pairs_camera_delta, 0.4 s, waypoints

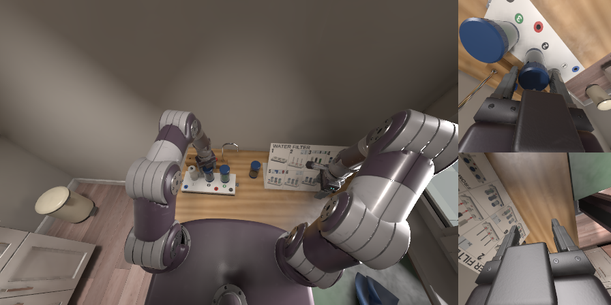R 389 157 700, 0 59 81, -28 78 -56, 68. L -120 91 901, 0 59 81, -88 38 -28, 68. Base. Camera 938, 0 -59 -81

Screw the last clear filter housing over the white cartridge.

R: position x=+0 y=+0 z=-1 | L: position x=+26 y=-34 z=-40 rotation rx=-0.7 ry=-4.9 rz=-9.1 | base forward=+0 left=+0 turn_left=+0.0
